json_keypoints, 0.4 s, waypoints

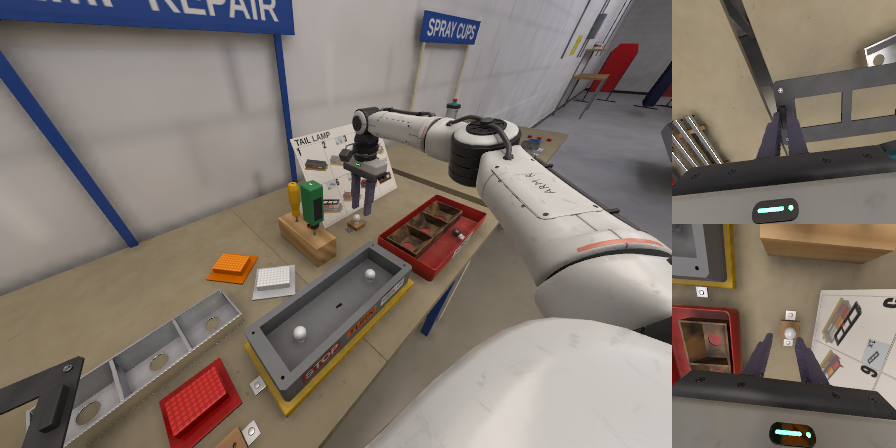R 592 -460 79, -1 0 -100, 100 8 -1, 42. L 401 509 165, 0 0 -100, -5 -100 0, 11. Base. Camera 142 -49 474, 65 -45 -61, -57 -82 0
{"right": {"points": [593.2, -459.3, 198.8, 561.0, -462.2, 79.1, 623.3, -457.3, 78.5]}, "left": {"points": [401.8, 508.9, 284.6, 400.7, 493.1, 164.7, 402.1, 524.2, 164.6]}, "base": [0.0, 0.0, 0.000]}

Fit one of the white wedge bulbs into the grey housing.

{"right": {"points": [599.7, -452.7, 198.8, 568.5, -456.7, 78.9, 630.4, -448.8, 78.7]}, "left": {"points": [401.1, 508.6, 285.2, 400.5, 498.0, 165.2, 401.3, 518.0, 165.1]}, "base": [-0.2, 0.0, 0.000]}
